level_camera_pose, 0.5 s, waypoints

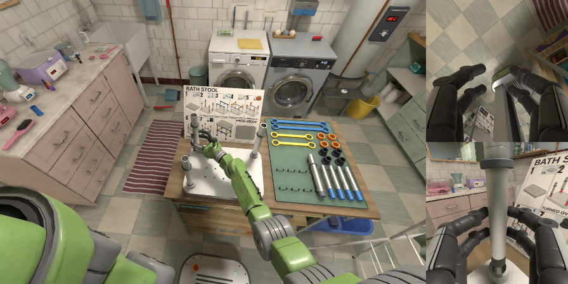R -81 653 543, -70 0 71, 71 0 70, 21, tips 18 -17 146, 18 20 146, -18 20 145, -18 -18 146. L -564 649 133, 0 100 0, 68 0 73, 34, tips 18 25 147, 18 -25 147, -18 -25 147, -18 25 147. Base. Head 8 52. Camera 805, 0 79 61, 100 0 0
R480663386430500571571500570021t500500500i500500500m500500500r500500500 L359662283500600500568500573034t500500500i500500500m500500500r500500500 B500500500 E500500

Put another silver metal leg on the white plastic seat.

R480665385430500571571499570007t500516492i500474489m500474489r500524490
